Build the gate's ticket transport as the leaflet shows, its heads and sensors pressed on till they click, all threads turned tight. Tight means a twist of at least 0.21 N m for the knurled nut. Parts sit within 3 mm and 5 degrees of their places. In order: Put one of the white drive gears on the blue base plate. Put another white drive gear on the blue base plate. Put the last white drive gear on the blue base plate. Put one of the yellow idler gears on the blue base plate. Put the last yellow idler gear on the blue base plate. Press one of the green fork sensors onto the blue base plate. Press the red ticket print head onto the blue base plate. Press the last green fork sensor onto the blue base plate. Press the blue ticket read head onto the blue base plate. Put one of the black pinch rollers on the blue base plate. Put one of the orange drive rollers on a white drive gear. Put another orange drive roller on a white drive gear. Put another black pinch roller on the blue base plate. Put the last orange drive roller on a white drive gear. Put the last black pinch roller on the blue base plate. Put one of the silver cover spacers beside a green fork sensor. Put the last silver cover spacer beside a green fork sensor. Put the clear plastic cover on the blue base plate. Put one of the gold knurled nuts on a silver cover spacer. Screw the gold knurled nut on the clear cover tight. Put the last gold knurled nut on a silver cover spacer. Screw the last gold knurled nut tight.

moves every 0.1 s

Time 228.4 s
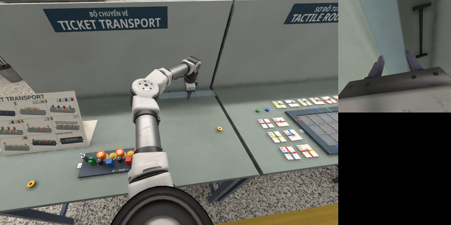C545 R535638421498598517491483598057e484570339

B456500500
B469501500
B484501500
hold
hold
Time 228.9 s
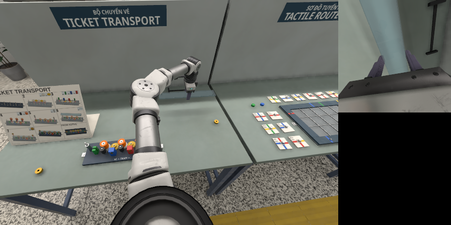C545 R535638421498598517491483598057e485569336

hold
hold
hold
hold
hold
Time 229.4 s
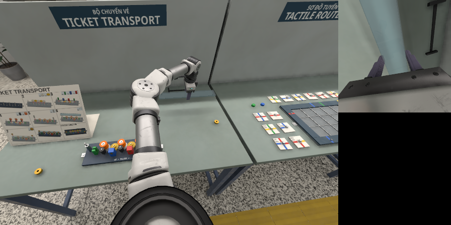C546 R535638421498599517491483598057e485569336

R495499495
R489499490
R478499481
R470500472
R460499463500499500500
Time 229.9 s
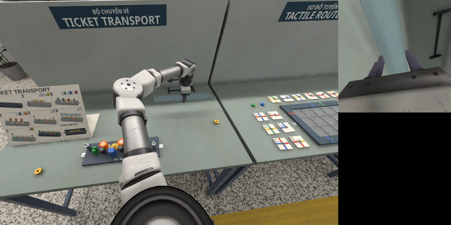C546 R526638412499598518491482598057e473567332

R454499457
R451499455499499500500
R451500455
R452500455
R452500454
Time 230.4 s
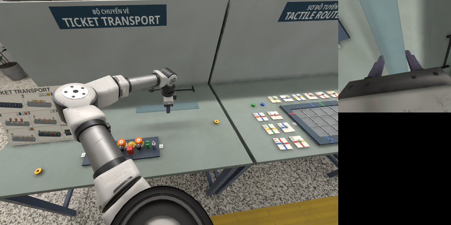C546 R501638390499598518490482598057e445560315

R451499454499499500500
R451499455
R452499455
R452499455
R452499455500499500500
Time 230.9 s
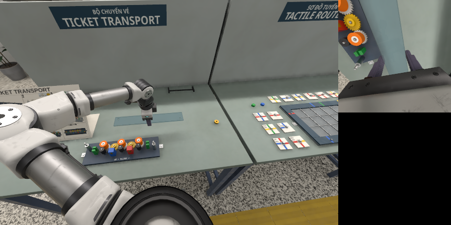C546 R477637367499598517489483598057e426555289

R452500456
R452500456
R453500457499499501500
R456500459
R461502463
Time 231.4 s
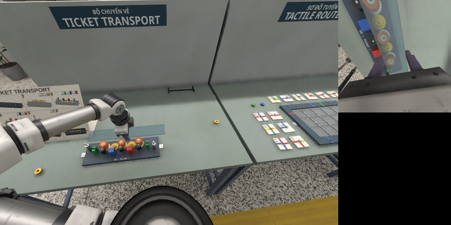C546 R453638346498598517488483598057e417552259

R468504471
R476505478
R486506487500499500500
R493507494
R498505498
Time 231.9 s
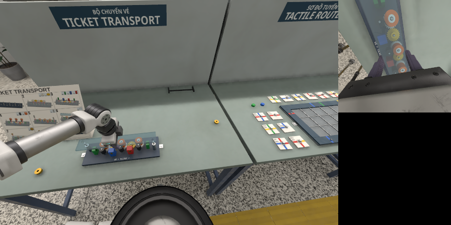C546 R444641337498599517487483598057e416553246

hold
hold
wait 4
R501500501
R503501502
R503503502500501500500
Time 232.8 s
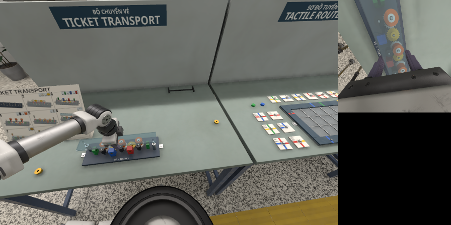C546 R444642338497599517487483598057e416553246

R502504501
R501504500
R500504499
R500504499
R500505500
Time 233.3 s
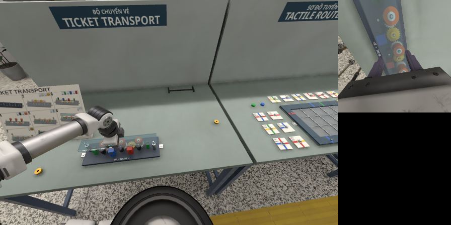C546 R445644338498599517488483598057e416554247

R500505501
R500505500
R500504500
R500504499
R500504500
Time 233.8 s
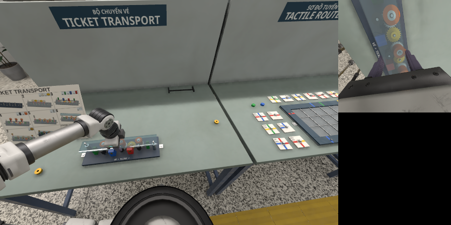C546 R445647338498599517488483598057e415556248

R500505500
R500505500
R500504500
R500503500
R500502500500500500500
R500499500
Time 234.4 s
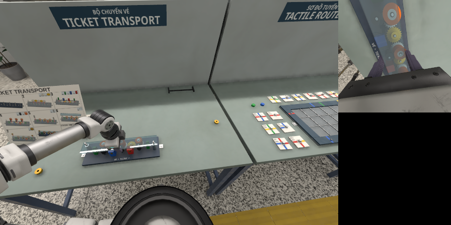C546 R445649338498598517488483598057e415557248

hold
hold
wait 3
R500500500500500500510
hold
hold
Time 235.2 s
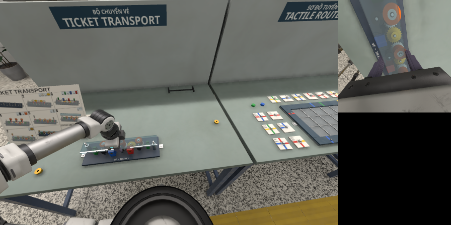C546 R445649338498599517488483598058e415557248

hold
hold
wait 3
R500494500
R499488500
R493483498
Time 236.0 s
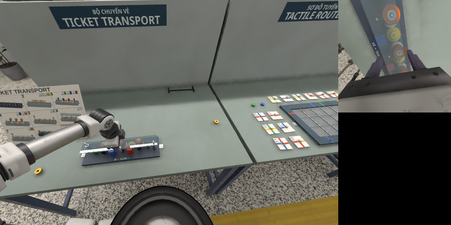C546 R444646338498599517488483598067e415556248

R483482494499500500500
R467485489
R453489485498500500474
R443495482497500499500
R438497480497500499500
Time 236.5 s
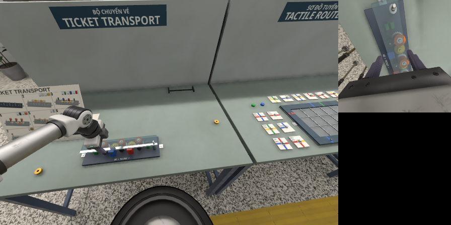C546 R429640333498599515488485598067e417554237

R436500480497500500500
R436500479497500500500
R437500480497500500500
R437500479497500500500
R437499480497500500500
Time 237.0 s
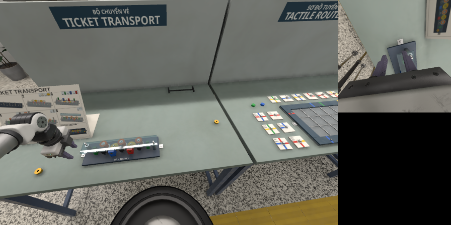C546 R394640321500600509488491599041e417558231

R436500480497500500500
R436502480497500501500
R437505480497500501500
R443512482497500500500
R451520485497500500500
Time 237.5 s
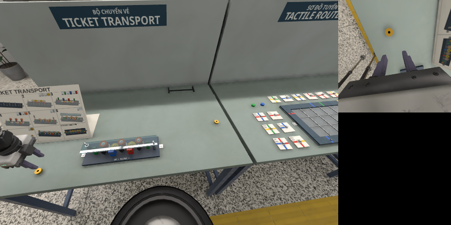C546 R362642311501600503488497599041e414565236

R466527490497500501500
R480529494
R491523498499500501500
R497515500
R500508501
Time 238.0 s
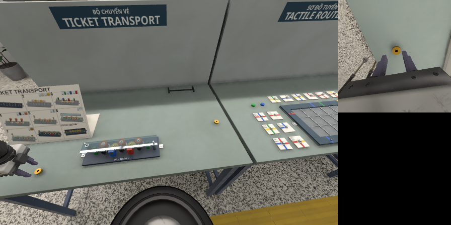C546 R352654308500600500488500599041e413574243

R500503500
R500500500
hold
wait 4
R500504502
R499509504
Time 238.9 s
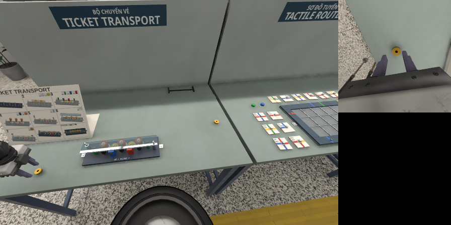C546 R352655308500600500488500599041e413574243

R499515505
R499518505
R500517503
R499511501
R500505500
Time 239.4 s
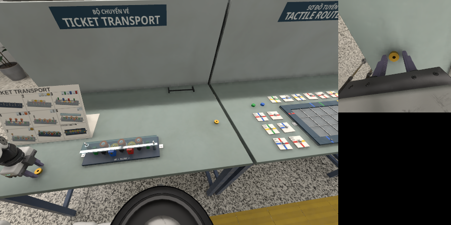C546 R352662310500600500488500599041e413579246

hold
hold
R500500500500500500460
R500500500500500500460
R500500500500500500460
hold
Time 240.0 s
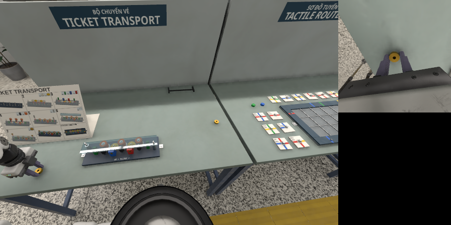C546 R352663310500600500488500599026e413579246

R500500500500500500471
hold
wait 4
R500494500500498500500
R501485501500495500500
R506472503500488500500
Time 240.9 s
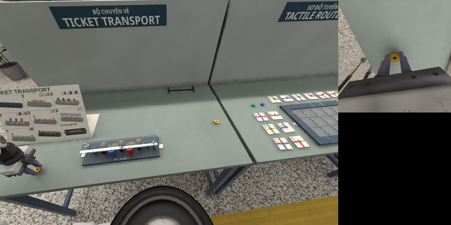C546 R352659310500600500483500599025e413577246

R513462506499482500500
R527458513499477499500
R540462521500475499500e504471491
R551472526500474499500
R555481528500474499500
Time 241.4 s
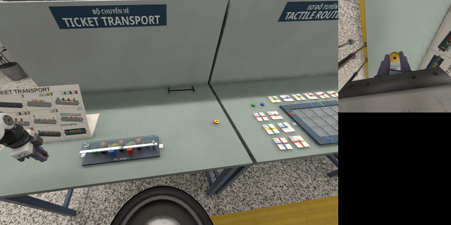C546 R370641319500600500444500583025e414563242

R558488530500473499500
R558492530500473499500
R554494528500473499500
R547496525500474499500
R538499520500477500500
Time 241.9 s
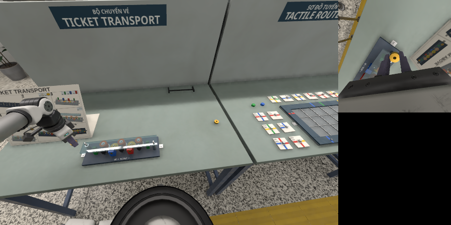C546 R396637333500600500413500549025e416553247

R530502515500481500500
R518504509500488500500e499502508
R508506504e498505504
R502505501500499499500
hold
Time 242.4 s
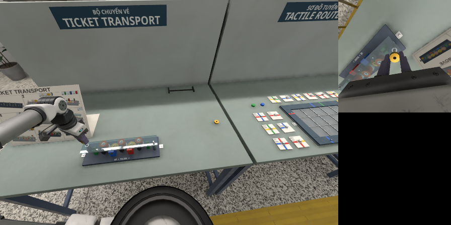C546 R403640337500600500407500536025e417552250

hold
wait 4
R499501500
R499502499
R499503498
R499504498
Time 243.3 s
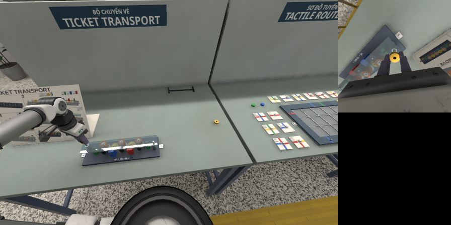C546 R403640336500600500407500537025e416553250

R500505499
R500505500
R500505501
R500505500
R500505500
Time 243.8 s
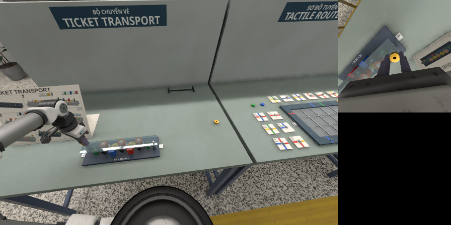C546 R403643336501600500407500537025e416554250

R500505500
R500504501
hold
R500501500
hold
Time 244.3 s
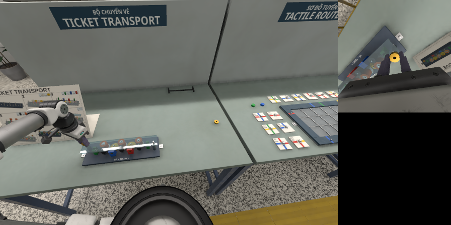C546 R403643336500600500407500537025e416554250

R500501501
hold
hold
hold
R500501501500523500500
R500501501500547500500
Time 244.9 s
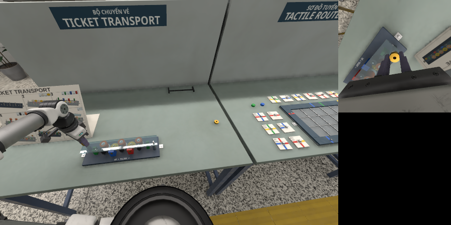C546 R403643336500600500416500554025e416555250

R500501501500559500500
R500501501501560500500
R500501501501561500500
R500500501501561500500
R500500500500561500500
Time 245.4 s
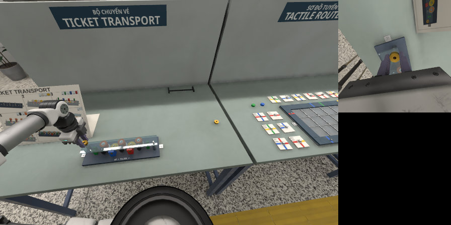C546 R403643336500600500506500600025e415560249

R500500500500560500500
R500500500501560500500
R500500500501560500500
R500500500500560500500
R500500500500560500500
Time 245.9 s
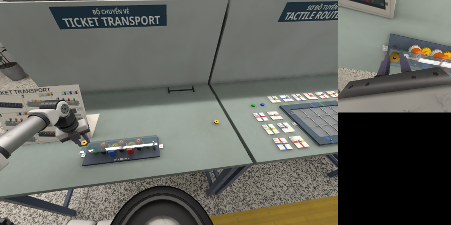C546 R403644336500600499590501544025e414563248

R500500499500560500500
R500500499500560500500
R499500499500560500500
R499500499500560500500
R499500499500560500500
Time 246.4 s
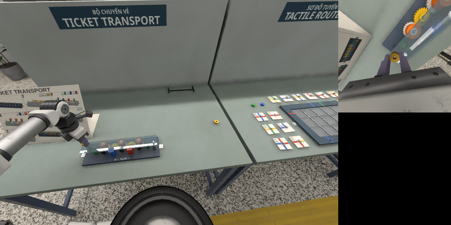C546 R403644336500600500582500443025e413566247

R499500500500560500500
R499500500500560500500
R498500500500560500500
R498500500500560500500
R498500500500560500500
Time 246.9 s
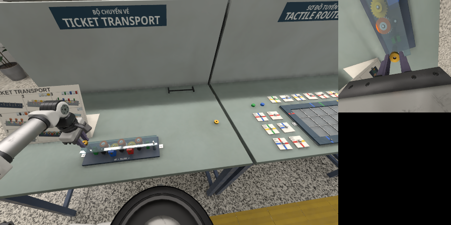C546 R403644336500600500491500400025e413569246

R498500500500560500500
R498500501501560500500
R498500501501560500500
R498500501501557501510
R498500501501537501500
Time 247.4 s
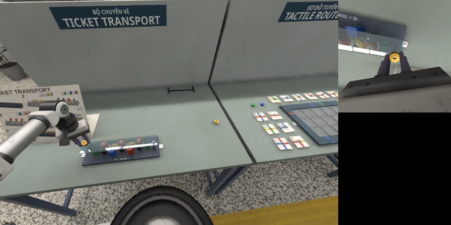C546 R403644336500600500411500455025e413571246

R499500501501515500500
hold
R500500501500500500500
R500500500
hold
hold
